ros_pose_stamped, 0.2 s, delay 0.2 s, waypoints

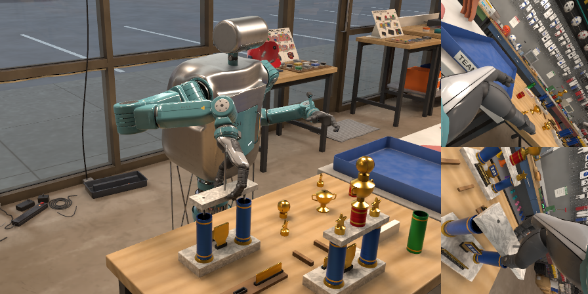R 461 -523 211, -12 -44 -89, 97 -24 -1, 49, tips 14 14 125, 21 78 125, 4 79 125. L 323 328 149, 25 -97 3, -96 -24 14, 96, tips 15 12 123, 21 -106 124, 4 -106 125. Base. Camera 1145 -1441 781, -57 74 -36, 79 61 1
right_pose: {position: {x: 0.4610, y: -0.5225, z: 0.2110}, orientation: {x: 0.765, y: 0.601, z: -0.186, w: 0.139}}
right_gripper: {position: 0.0495}
right_thumb: {thumb_x: 0.0143, thumb_y: 0.0142, thumb_z: 0.1245}
right_index: {index_x: 0.0206, index_y: 0.0783, index_z: 0.1253}
right_middle: {middle_x: 0.0042, middle_y: 0.0789, middle_z: 0.1255}
left_pose: {position: {x: 0.3228, y: 0.3279, z: 0.1495}, orientation: {x: 0.577, y: -0.388, z: 0.535, w: 0.480}}
left_gripper: {position: 0.0960}
left_thumb: {thumb_x: 0.0152, thumb_y: 0.0119, thumb_z: 0.1231}
left_index: {index_x: 0.0212, index_y: -0.1056, index_z: 0.1243}
left_middle: {middle_x: 0.0041, middle_y: -0.1061, middle_z: 0.1253}
base: {forward: 0.0000, left: 0.0000, turn_left: 0.000}

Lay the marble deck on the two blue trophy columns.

right_pose: {position: {x: 0.4618, y: -0.5216, z: 0.2107}, orientation: {x: 0.767, y: 0.597, z: -0.184, w: 0.146}}
right_gripper: {position: 0.0345}
right_thumb: {thumb_x: 0.0161, thumb_y: 0.0541, thumb_z: 0.1126}
right_index: {index_x: 0.0200, index_y: 0.0516, index_z: 0.1184}
right_middle: {middle_x: 0.0047, middle_y: 0.0633, middle_z: 0.1214}
left_pose: {position: {x: 0.3226, y: 0.3283, z: 0.1493}, orientation: {x: 0.576, y: -0.388, z: 0.536, w: 0.480}}
base: {forward: -0.0003, left: 0.0005, turn_left: 0.000}
